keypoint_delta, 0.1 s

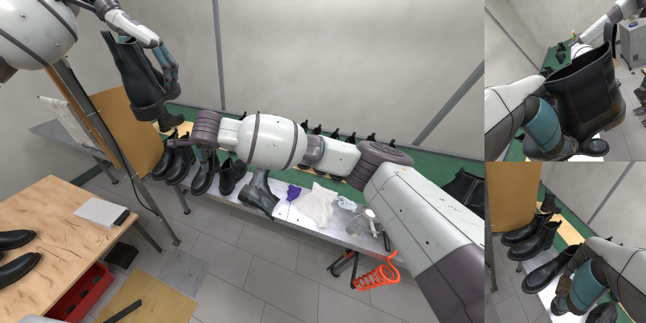R -152 443 485, -9 100 0, -18 -2 98, 23, tips 22 27 153, 23 83 154, 9 56 79. L -275 150 542, -1 100 -5, -100 -1 1, 64, tips 21 -16 153, 29 -99 155, 6 -102 155. Base. Head 8 42. Camera 694, 0 67 74, 100 0 0

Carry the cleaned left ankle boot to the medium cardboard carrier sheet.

R491505506496501515503501485t502520496i503481495 L499499500514500499485499500t502465493i500522497m501513498 E500500
